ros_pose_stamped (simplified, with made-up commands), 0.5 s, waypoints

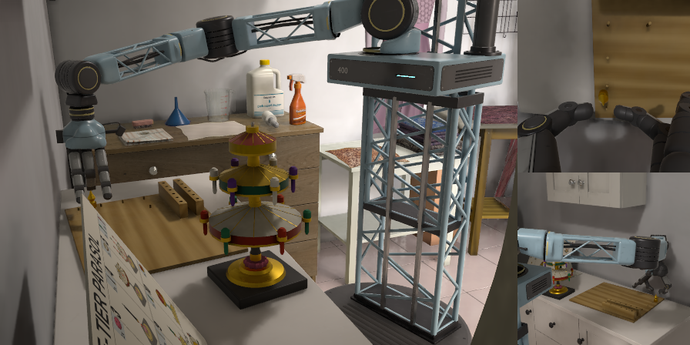R 797 -345 867, 2 0 -100, 26 97 1, 31, tips 0 -28 158, 30 124 157, 0 26 160, -30 123 159. Base. Camera 1204 899 1283, -58 -76 -30, -79 61 -2
pose: {position: {x: 0.7967, y: -0.3453, z: 0.8673}, orientation: {x: 0.129, y: 0.992, z: 0.002, w: 0.010}}
gripper: {position: 0.0310}
thumb: {thumb_x: 0.0000, thumb_y: -0.0284, thumb_z: 0.1579}
index: {index_x: 0.0303, index_y: 0.1243, index_z: 0.1574}
middle: {middle_x: 0.0000, middle_y: 0.0259, middle_z: 0.1597}
ring: {ring_x: -0.0303, ring_y: 0.1227, ring_z: 0.1589}
base: {forward: 0.0000, left: 0.0000, turn_left: 0.000}

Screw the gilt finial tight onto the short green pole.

pose: {position: {x: 0.7964, y: -0.3440, z: 0.8180}, orientation: {x: 0.129, y: 0.992, z: 0.002, w: 0.011}}
gripper: {position: 0.0303}
thumb: {thumb_x: 0.0000, thumb_y: -0.0278, thumb_z: 0.1576}
index: {index_x: 0.0303, index_y: 0.1245, index_z: 0.1574}
middle: {middle_x: 0.0000, middle_y: 0.0256, middle_z: 0.1596}
ring: {ring_x: -0.0303, ring_y: 0.1252, ring_z: 0.1564}
base: {forward: -0.0001, left: 0.0000, turn_left: 0.000}
